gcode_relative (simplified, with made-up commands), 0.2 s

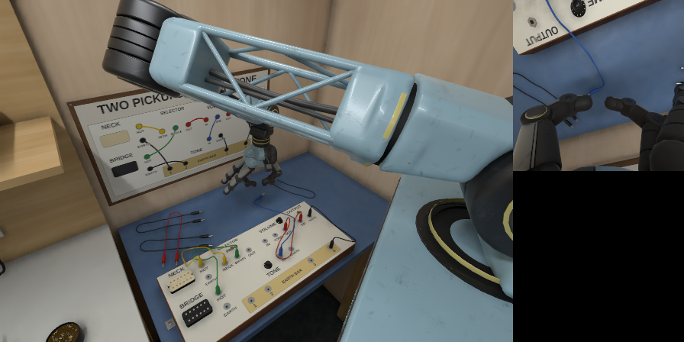R 594 -322 96, 1 1 -100, 69 72 1, 19, tips 0 -22 158, 30 124 157, 0 20 160, -30 124 157. Base. Camera 182 341 724, 44 -68 -59, -84 -55 2

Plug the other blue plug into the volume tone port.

G91 G1 X2.7 Y-1.8 Z-4.4 A0.0 B0.0 C-4.9 S18.4
